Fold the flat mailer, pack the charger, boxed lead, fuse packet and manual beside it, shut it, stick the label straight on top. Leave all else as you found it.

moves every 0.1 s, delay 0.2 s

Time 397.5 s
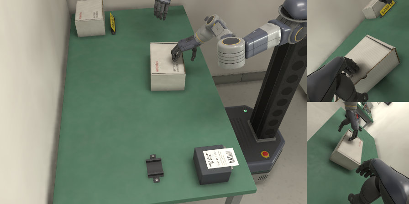C547 R509707605486599499483497402060t515509624i521584626m504585625r488585622l473587609e582681665 L532726537495600501599505487065t515494624i521412625m505415625r487412622l473413610e563659456

R501499499 L500481499t500487500i500512500m500512500r500512500l499508499
L501473499t500488500i500512500m500512500r500512500e502482499
L502471499t500491500i500510500m500505500r500510500l500509499
L502479500t500498500i500505500m500504500r500505500l500505500
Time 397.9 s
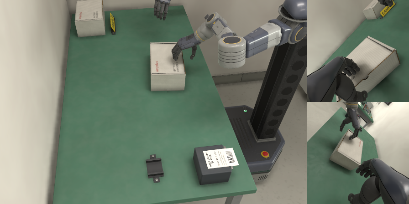C547 R509707605486599499483497402060t515509624i521584626m504585625r488585622l473587609e582681665 L531721537495600501599505488046t515484624i521421625m504424625r487421622l473420609e564654456

L501491500t500498500i500504500r500504500l500505500
Lt500501500i500501500m500501500
Lt500492498i500505499m500502499
Lt500498500i500501500m500501500
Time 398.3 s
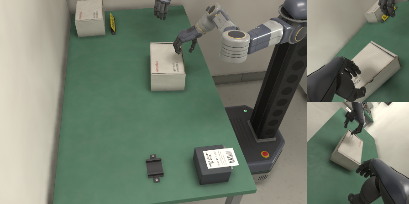C547 R509707605486599499483497402060t515509624i521584626m504585625r488585622l473587609e582681665 L532714537495600501599505487035t515479624i521429625m504429625r487428622l473426609e564651455

Lt500493499i500504499m500502499
Lt500502501i500499501m500499501 B500499501
Li500498500m500499500 B497491506
B492478514
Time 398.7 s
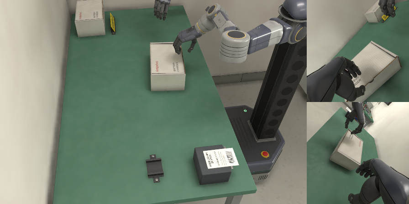C547 R509707605486599499483497402060t515509624i521584626m504585625r488585622l473587609e582681665 L532714537495600501599505487028t516474624i521432625m504430625r487429622l472427609e565651455

B488465523
B485455529
B484449533
B484448534
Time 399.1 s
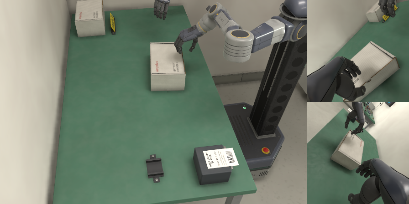C547 R509707609486599499488497401060t515509624i521584626m504585625r488585622l473587609e578681675 L535714542495600501600505493032t515477624i521429625m504429625r487429622l472427609e573651465

B485452531
B487460526
B491472519
B495486510
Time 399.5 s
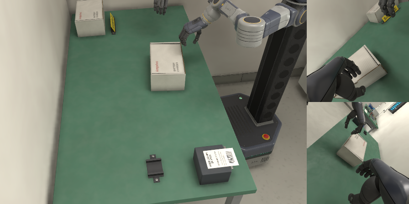C547 R507707620486599497498496400060t515509624i521584626m504585625r488585622l473587609e569681691 L540714556495600500600505502032t515477624i521429625m504429625r487429622l472427609e586651481

hold
hold
hold
hold
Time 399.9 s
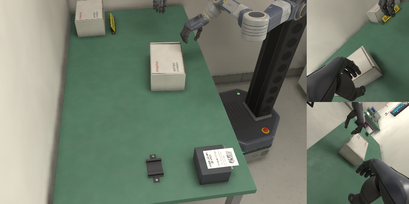C547 R507707622487599497501497400060t515509624i521584626m504585625r488585622l473587609e567681693 L541714559495600500600505505032t515477624i521429625m504429625r487429622l472427609e588651483

hold
hold
hold
hold
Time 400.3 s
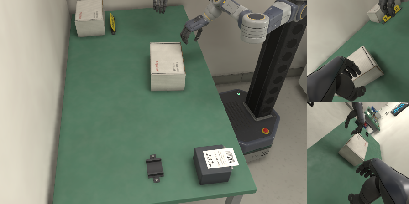C547 R507707622487599497501497400060t515509624i521584626m504585625r488585622l473587609e568681693 L541714559495600500600505505032t515477624i521429625m504429625r487429622l472427609e588651484

hold
L502500496
L506501479500500503500
L511502459500499507500e538500467
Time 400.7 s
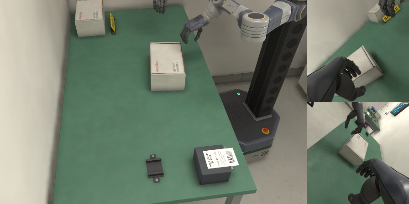C547 R507707622487599497501497400060t515509624i521584626m504585625r488585622l473587609e568681693 L541714558495600500600505505032t515477624i521429625m504429625r487429622l472427609e588651483

L514503449500499508500e550499463
L514503448499500508500e556502466
L513503450499499508500e560503470
L512503451499499507500e563504477
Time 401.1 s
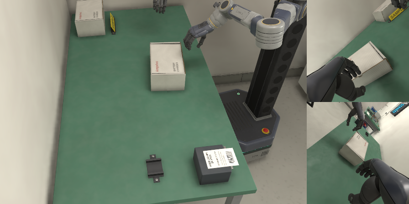C547 R507707622487599497501497400060t515509624i521584626m504585625r488585622l473587609e568681693 L545715541485599499599515506032t515477624i521429625m504429625r487429622l472427609e609652468

L512503451499499507500e566501483
L512504450499499508500e567501490
L512503450500499508500e567504497
L512503449500499507500
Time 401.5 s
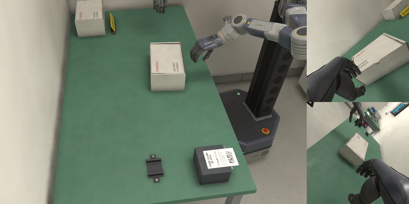C547 R507707622487599497501497400060t515509624i521584626m504585625r488585622l473587609e568681693 L549717519474597497596526507032t515477624i521429625m504429625r487429622l472427609e638652461

L512504449499499507500
L512504450499499508500
L512503451499499508500
L512503450499499508500
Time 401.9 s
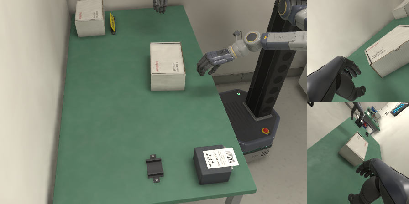C547 R507707621486599497501497400060t515509624i521584626m504585625r488585622l473587609e568681693 L554718496463593496593537508032t515477624i521429625m504429625r487429622l472427609e665656464

L513503450500499508500
L513503451500500507500
L514502452499500507500
L515501452499499508500
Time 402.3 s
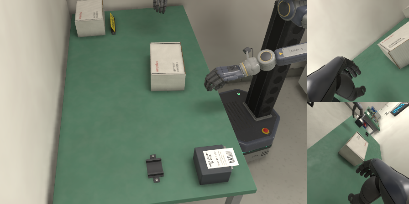C547 R507707621487599497501497400060t515509624i521584626m504585625r488585622l473587609e568681693 L559720474453588495587548508032t515477624i521429625m504429625r487429622l472427609e680661470

L516501452499499508500
L517501452500499508500
L517500452500499508500e505518506
L517500452499499508500
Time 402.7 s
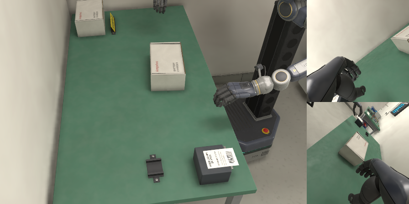C547 R507707621486599497501497400060t515509624i521584626m504585625r488585622l473587609e568681693 L565720452443582493581558508032t515477624i521429625m504429625r487429622l472427609e685667475

L517500453499499507500
L516500453499499507500
L516500452499500508500
L517501452499500508500
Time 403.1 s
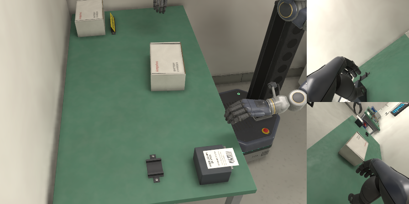C547 R507707621486599497501497400060t515509624i521584626m504585625r488585622l473587609e568681693 L572720430434575492574567509032t515477624i521429625m504429625r487429622l472427609e684674475

L518501452499499508500
L517500455499498507500
L510500472
L504499491500500501500
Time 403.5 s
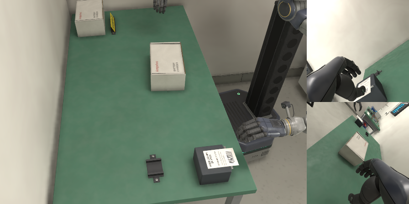C547 R507707621486599497501497400060t515509624i521584626m504585625r488585622l473587609e568681693 L579721409425566491565575508032t515477624i521429625m504429625r487429622l472427609e673681471

hold
hold
hold
hold
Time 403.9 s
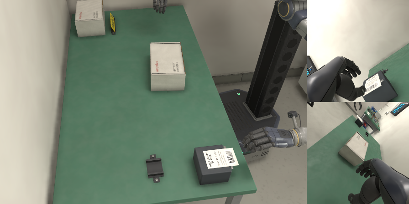C547 R507707621486599497501497400060t515509624i521584626m504585625r488585622l473587609e568681693 L580720404424564491564577508032t515477624i521429625m504429625r487429622l472427609e671681470

L494512500
L488525499
L485529499
L486526499500499500500
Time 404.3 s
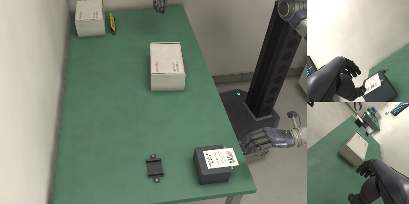C547 R507707621486599497501497400060t515509624i521584626m504585625r488585622l473587609e568681693 L579724404424564491564577508032t515477624i521429625m504429625r487429622l472427609e666684469

L489519500
L491512500
L491504499
L490500499
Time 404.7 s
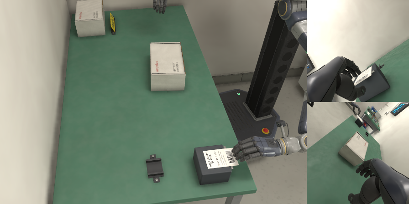C547 R507707621486599497501497400060t515509624i521584626m504585625r488585622l473587609e568681693 L573735403424564490564577509032t515477624i521429625m504429625r487429622l472427609e657690469

L494499500
hold
hold
hold
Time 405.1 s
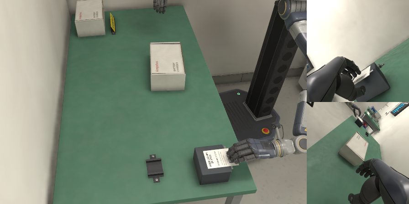C547 R507707621486599497501497400060t515509624i521584626m504585625r488585622l473587609e568681693 L569736403424564490564577509032t515477624i521429625m504429625r487429622l472427609e655690468

hold
hold
L500498501
hold
hold
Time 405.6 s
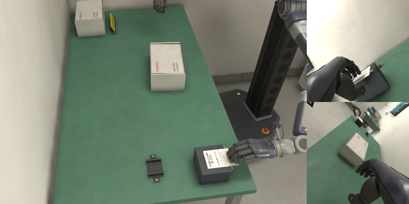C547 R507707621486599497501497400060t515509624i521584626m504585625r488585622l473587609e568681693 L569735403424564490564577509032t515477624i521429625m504429625r487429622l472427609e655690468

hold
R496502479502500500500t500502500m500499500r500497500l500497500 Lt500495500i500504500m500504500r500505500l500505500
R490505457505499500500t501507500i500498500m500498500
R488506448506499501500t500502500i500500499m500499500e463486470 Lm500504500r500505500l500505500
R488506448505499501500t500506500i500497500m500498500e466486468 Lt499496500i500504500m500504500r500505500l500505500
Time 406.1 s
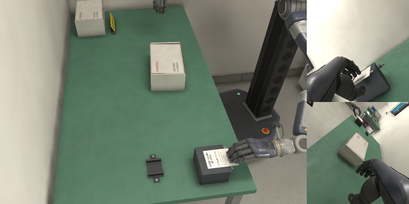C547 R505707615487599499501499400059t515510624i521584626m504584626r488584622l473585609e561679688 L569735403424564490564577509029t516475624i521431625m504431625r487431622l472429609e655690468

R489505450505499501500t500498500i500499500e467488462 Lt499496500i500504500m500504500r500505500l500505500
R489505451505499501500e469488458 Li500504500m500504500r500505500l500505500
R489506451505499501500e472487455 Lt500496500i500504500m500504500r500505500l500505500
R490505454505499501500 Lt500496500i500504500m500504500r500505500l500505500
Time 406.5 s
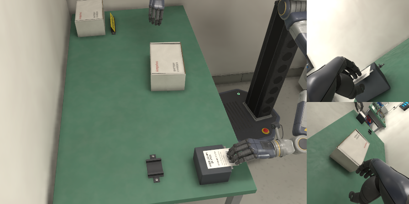C547 R499710592486599508503508400053t515514624i521582626m504582626r488582622l473584609e546673672 L569735403424564490564576509019t515470624i521436625m504436625r487438622l472436609e655690468

R494502472 Lt500496500i500504500m500504500r500505500l500505500
R499501492 Lt500496500i500504500m500504500r500505500l500505500
Lt500495500i500504500m500500501r500506500l500505500
Li500505500m500499500r500501500l500505500
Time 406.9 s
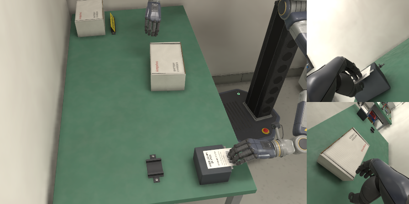C547 R496712576486598514504514401055t515512624i521582626m504582626r488582622l473584609e540670659 L569736402424564490564577509010t515465624i521440625m504440625r487443622l472442609e655690468

Lt500495500i500505500
Li500499500
L499494501499500502500t501494498i500502499m500503500r501502499l500499500
L497488501499500504500t501491497i499504498m500504499
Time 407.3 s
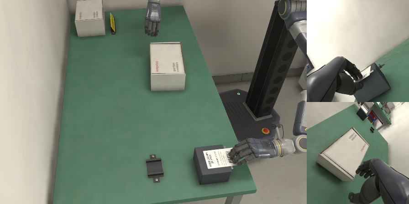C547 R496712577485598513503514401055t515512624i521582626m504582626r488582622l473584609e540671660 L569735403424564490564577509007t514463625i521443626m504440625r487445622l472447609e655690468

L495482501t501492497i499505498
L493478501500500499500t501493497i499505498m500503499l500501500
L493472500501500495500t502492497l500501500
L494468500501500491500i500506498e512467491
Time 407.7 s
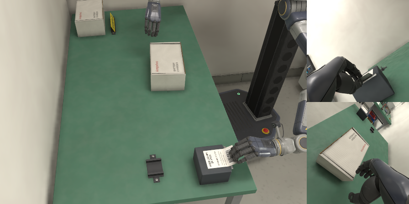C547 R496712576485598513504514401055t515512624i521582626m504582626r488582622l473584609e540671660 L568730402422562490561579508000t515457623i521445625m504443624r488446621l472446609e657688468

L498464501501500491500e513461492
L502460502501500492500m500502499
R501499501 L503458502501500493500t501493498
L503459504501500494500
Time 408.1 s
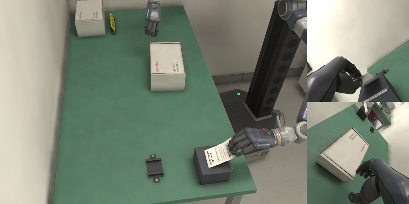C547 R496712577485598513503514401055t515512624i521582626m504582626r488582622l473584609e540671660 L566716402430571491570570510000t515456623i521446625m504444625r488447621l473447609e664672465

L498469516
L492481531500500499500
L487490542501500499500
L485495547501500500500
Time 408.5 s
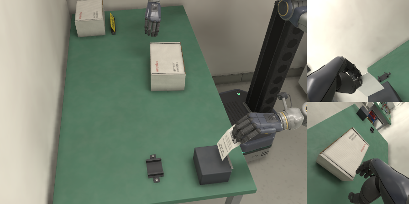C547 R496712576485598513504514401055t515512624i521582626m504582626r488582622l473584609e540671660 L565702407436576492575565511000t515456623i521445625m504444625r488447621l473447609e670659466

L483498550
L483498550501500501500
L483498550
L483498551501500501500
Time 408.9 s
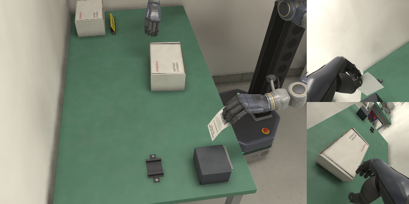C547 R496712577485598513504514401055t515512624i521582626m504582626r488582622l473584609e540671660 L558700427436576492576565512000t515456623i521445625m504444625r488447621l473447609e677658469

L483498550
L483498550501500501500
L483498550
L483498550501500500500
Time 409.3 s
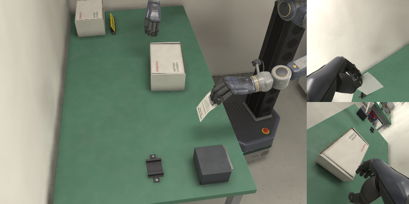C547 R496712577485598513504514401055t515512624i521582626m504582626r488582622l473584609e540670660 L550699449435576493575565513000t515456623i521445625m504444625r488447621l473447609e677662469

L483498550501500500500
L484498550501500501500
L484498549
L483498549501499500500
